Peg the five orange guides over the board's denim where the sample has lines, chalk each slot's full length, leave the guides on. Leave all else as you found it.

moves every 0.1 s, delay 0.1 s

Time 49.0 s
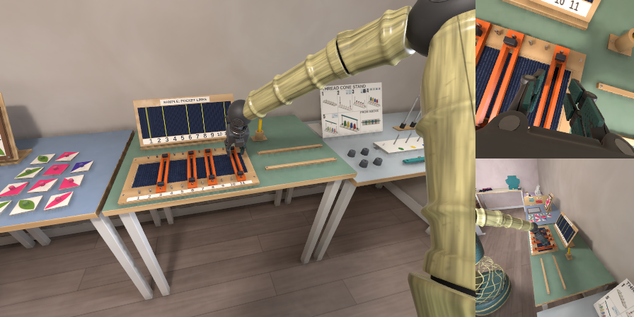C536 R496619431491589544598500521046e582501343

R500477500e501479500
R500479500e500479500
R500480500e499480500
R499481499e499481500
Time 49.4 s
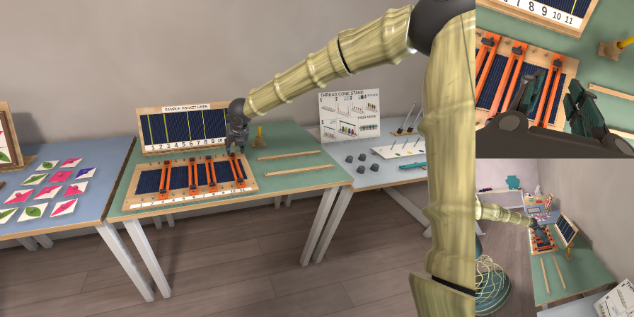C536 R496618431491589544598500521046e582501343

R499480499e500481500
R500481500e500481501
R500480500e500480501
R500478500e500479500
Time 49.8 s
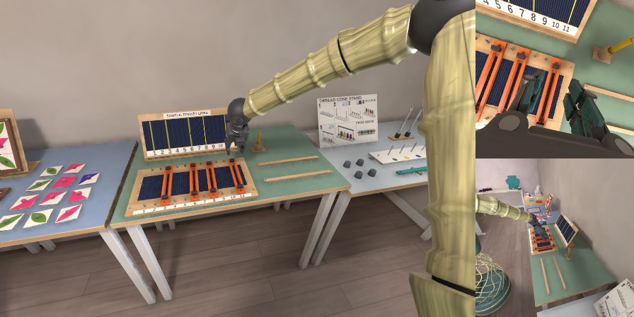C536 R496618431491589544598500521046e583501343

R500479500e500479500
R500479500e500479500
R499479500e499479500
R499480499e499480500
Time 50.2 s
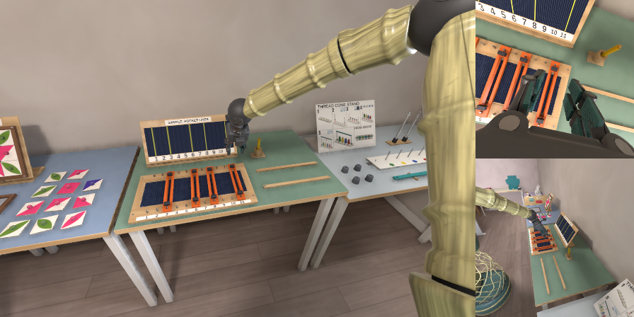C536 R496618431491589544598500521046e582501343

R500481499e500481500
R500481500e500481500
R500481500e500481501
R500480500e500480501
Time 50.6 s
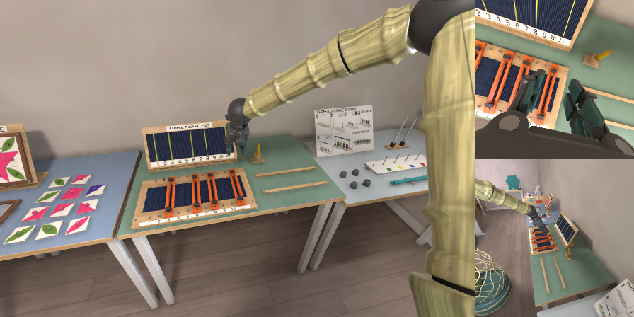C536 R496618431491589544598500521046e582501343

R499479500e500479500
R499478500e500479500
R500478500e500479500
R500480499e500479500
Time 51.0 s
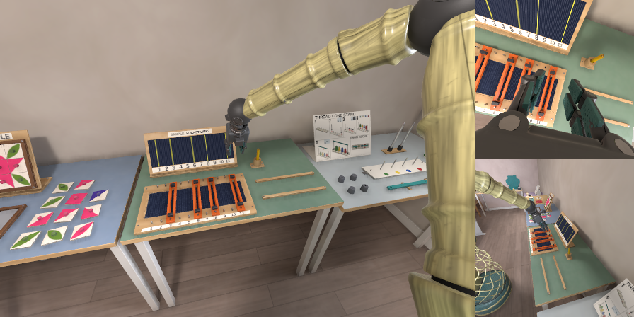C536 R496618431491589544598500521046e582502343

R500479499e499479500
R500478500e500479500
R499479500e500480500
R499480500e500480500
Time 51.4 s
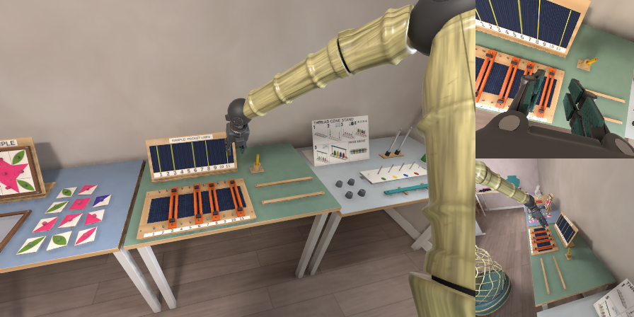C536 R496618431491589544598500521046e583501343

R500480500e499480500
R500479500e500480500
R500481499e500480501
R500484499e498481502
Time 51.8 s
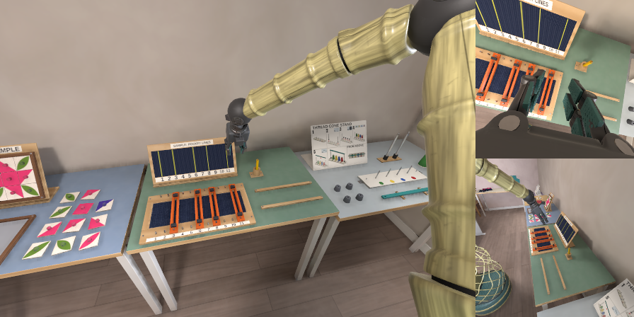C536 R496618431491589544598500521046e582501343

R499488500e498484502
R499492500e499490501
R500496500
hold
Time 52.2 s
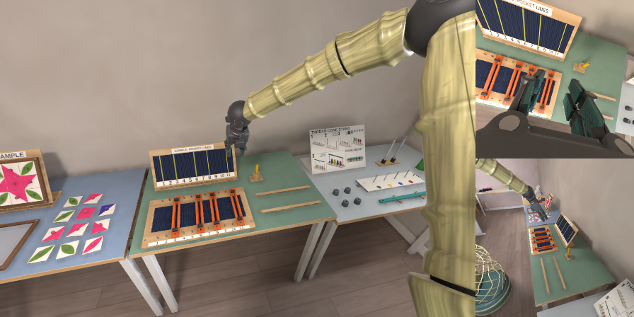C536 R496620431491589544598500521046e582503343

hold
hold
hold
B503500502
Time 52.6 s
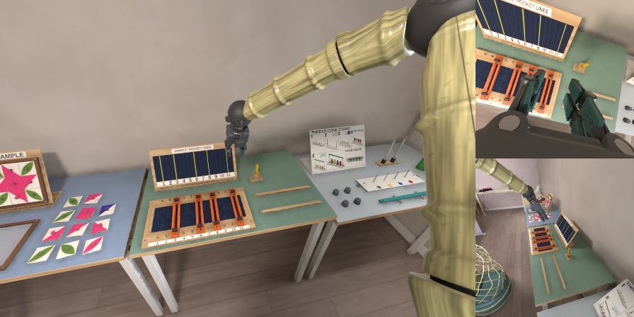C536 R496620431491589544598500521046e582503343

B511500505
B521500511
B530500516
B539501521
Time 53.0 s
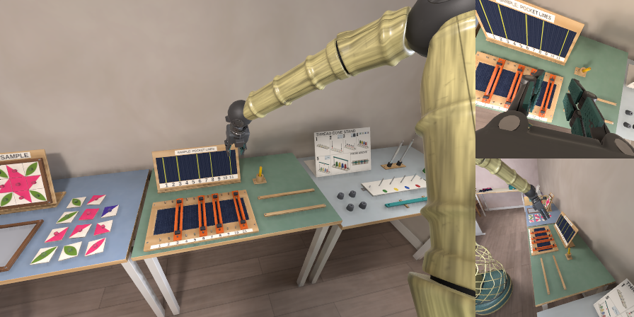C536 R496620431490589544598500521046e582503344

R498501501 B547501525
B553501526
B557501528
R499500501 B558502530
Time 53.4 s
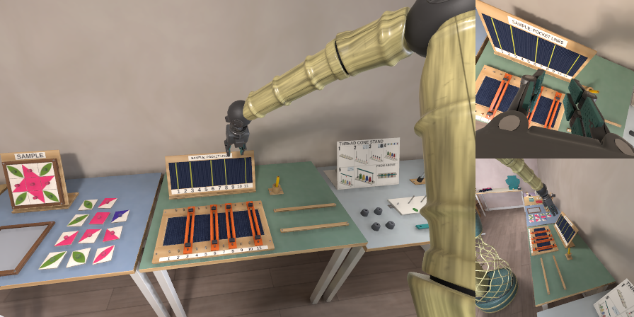C536 R496620431491589544598500521046e582503343

B558502531
B556502528
B551501525
B545501522
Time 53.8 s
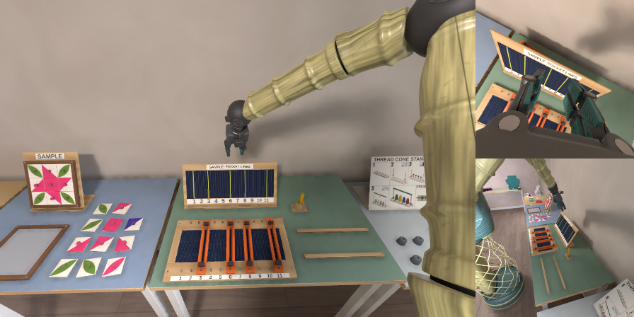C536 R496620430491589544598500521046e582503343

B537501520
B528501515
R500498498 B518500508
B509500503
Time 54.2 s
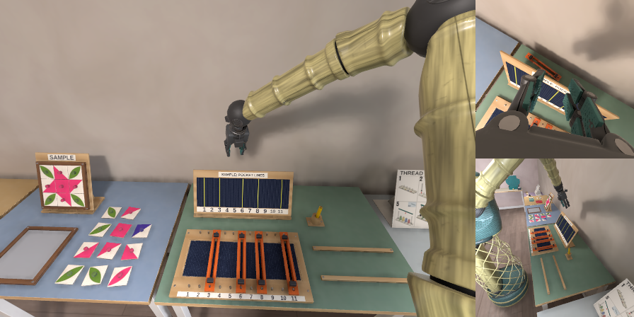C536 R496620430491589544598500521046e582503342

hold
R501498497
hold
hold
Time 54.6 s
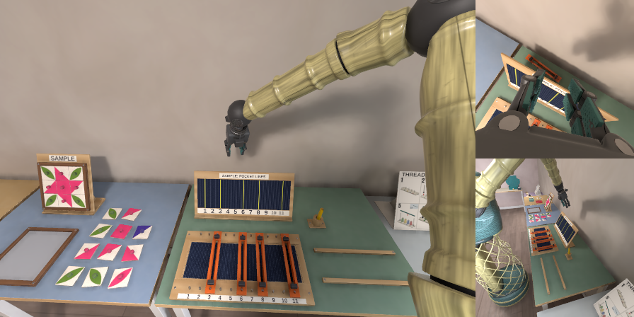C536 R496620431491589544598500521046e582503344

hold
hold
hold
hold
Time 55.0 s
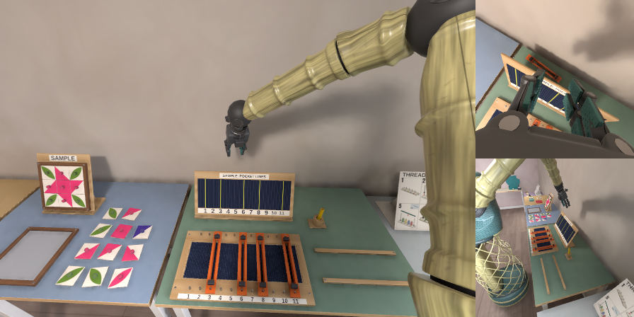C536 R496620431491589544598500521046e582503343

hold
R499501502499495499500
R498502505498490498500
R497503508498486498500
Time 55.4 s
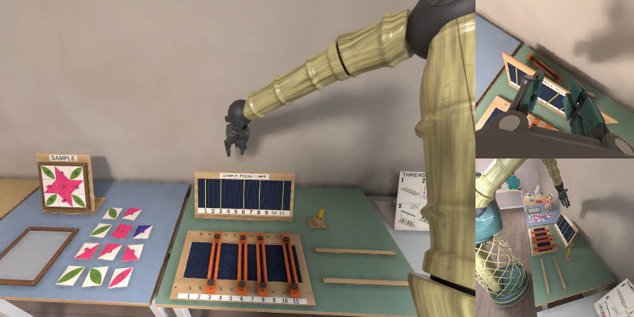C536 R496620432489590542596499528046e584506345

R496503510498483497500
R495504511497482497500
R494504513497482497500
R494505514497482497500
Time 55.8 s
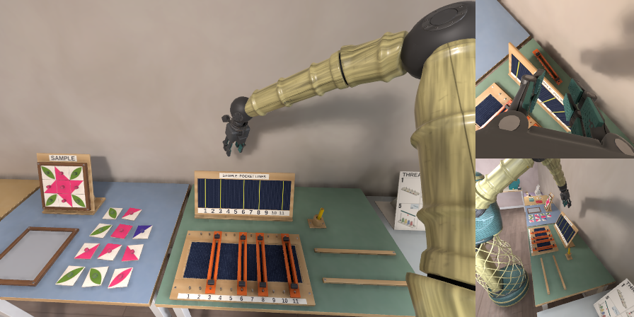C536 R494622436483592534585496553046e589516350

R493505515497481497500
R492505517497481497500
R491505519498482497500
R490506519498482497500
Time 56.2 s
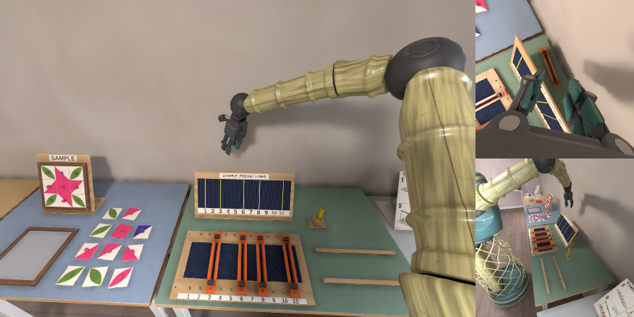C536 R491624443479595525569496572046e590525355

R490507519497482497500
R490510518497482497500
R490513517498482497500
R489520516498484497500
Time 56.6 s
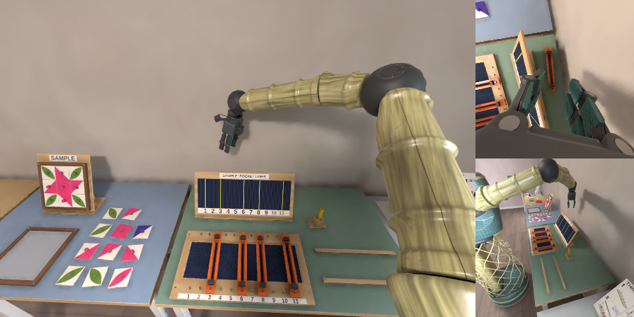C536 R486628452478597514543497590046e583540364

R489527513498487497500
R489535508499491498500
R490540504500494499500
R491543501500495500500
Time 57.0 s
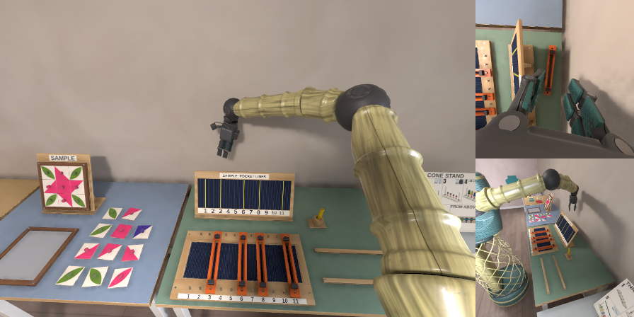C536 R481643456480598508529499596046e574553369

R491543501500496500500
R491543501500496499500
R491543501500496499500
R491543501500496499500
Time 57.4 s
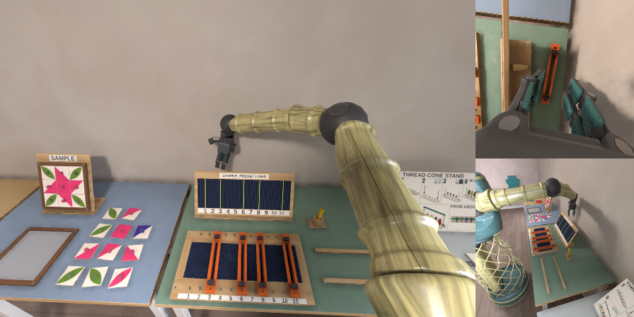C536 R477663457480598505522499597046e568565372

R491542501500495499500e480525505
R491542501500495499500e480526504
R491540501500496499500
R494532501500497500500
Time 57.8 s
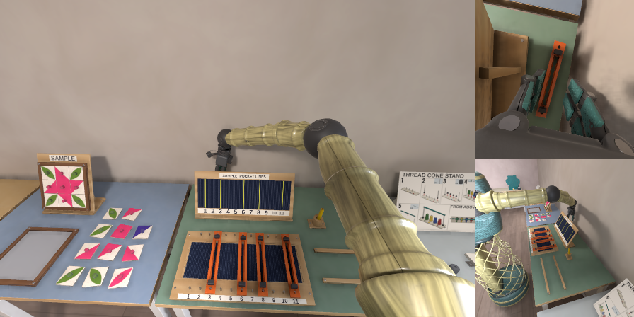C536 R474681457481598503515500599046e560578374

R495522500500498500500
R498511500
R499503500
hold
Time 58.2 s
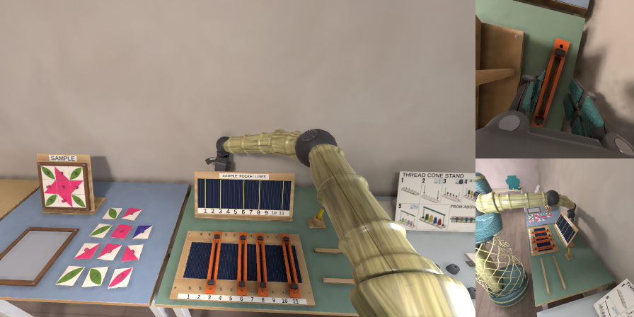C536 R472688457481598503513500599046e557583374

hold
hold
R494508499
R488517498
